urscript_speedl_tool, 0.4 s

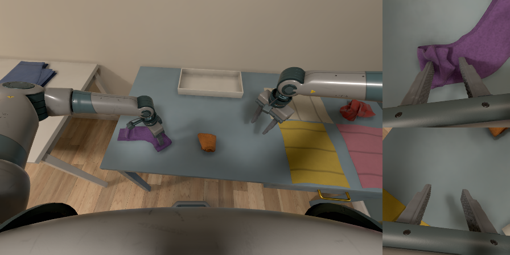R 312 595 377, 0 100 1, -55 -1 84, 60. L -176 736 383, 3 100 -4, -65 5 76, 50. Base. Head 0 58. Camera 1583, 0 85 53, 100 0 0

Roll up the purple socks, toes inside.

speedl(in_tool([0.000, 0.000, 0.000, 0.00, 0.00, 0.00]), a=5) # right
rq_move(135) # right
speedl(in_tool([0.000, 0.002, -0.009, -0.02, -0.01, 0.02]), a=5) # left
rq_move(155) # left
set_base([0.000, 0.000, 0.000])
set_head([0.00, 0.00])
